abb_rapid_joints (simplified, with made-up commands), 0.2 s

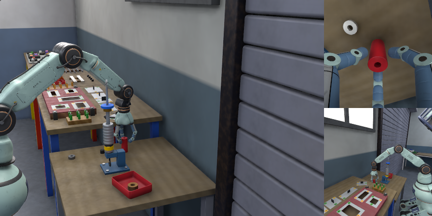R joints -5 40 81 -1 48 -9, 555 50 65, -1 0 -100, 97 26 -1, 40, tips 0 -28 146, 24 14 146, -24 14 146. Torso joints 166. Base. Camera -319 -1431 753, 57 77 -29, 80 -60 0
MoveAbsJ [-4.8,39.7,81.2,-1.1,48.4,-9.4], v10, fine, tool0;
g_MoveTo 39.7;
Set_thumb [0.0,-27.8,146.1];
Set_index [24.0,13.9,145.9];
Set_middle [-24.2,14.0,145.9];
Set_torso [166.0];
Set_base [0.0,0.0,0.0];

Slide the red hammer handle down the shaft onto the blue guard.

MoveAbsJ [-4.8,39.8,81.2,-1.1,48.3,-8.9], v10, fine, tool0;
g_MoveTo 30.7;
Set_thumb [0.0,-23.8,145.1];
Set_index [19.0,10.9,144.9];
Set_middle [-19.2,11.0,144.9];
Set_base [-0.1,-0.1,0.0];
